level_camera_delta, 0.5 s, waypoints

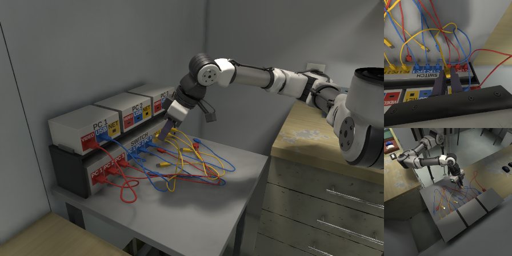R -74 331 655, -49 87 9, -17 0 -99, 13. Base. Camera 502, 1 43 90, 100 -3 0

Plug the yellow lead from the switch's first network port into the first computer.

R453498485500535500487 B500500500
